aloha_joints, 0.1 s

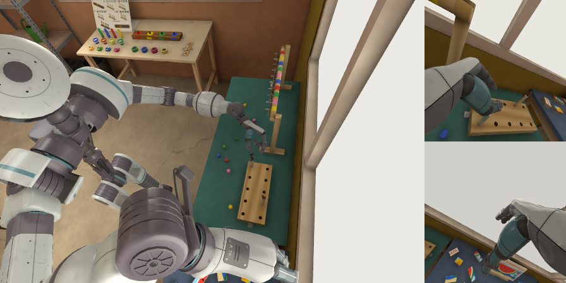R joints 112 49 -66 95 -105 96 -138, 710 -264 745, 0 0 -100, 100 0 0, 119, tips 21 -14 152, 30 130 154, 6 130 155. L joints 13 43 -7 96 90 -42 19, 656 300 196, 12 -86 -50, -99 -14 0, 16, tips 22 -32 153, 23 -84 155, 8 -54 92. Torso joints 560. Base. Camera 717 -313 1253, -24 50 -83, 96 26 -13
[0.229, 0.744, -0.120, 1.681, 1.563, -0.727, 0.327, 0.14, 0.022, -0.032, 0.153, 0.023, -0.084, 0.155, 0.008, -0.054, 0.092, 1.954, 0.858, -1.158, 1.656, -1.834, 1.679, -2.415, 1.00, 0.021, -0.014, 0.152, 0.030, 0.130, 0.154, 0.006, 0.130, 0.155, 0.560, 0.000, 0.000, 0.000]

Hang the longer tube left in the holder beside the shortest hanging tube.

[0.364, 0.656, -0.226, 1.573, 1.570, -0.795, 0.236, 0.14, 0.021, -0.033, 0.153, 0.023, -0.084, 0.155, 0.008, -0.054, 0.093, 1.953, 0.858, -1.157, 1.656, -1.833, 1.677, -2.415, 1.00, 0.021, -0.014, 0.152, 0.030, 0.130, 0.154, 0.006, 0.130, 0.155, 0.560, 0.000, 0.000, 0.000]
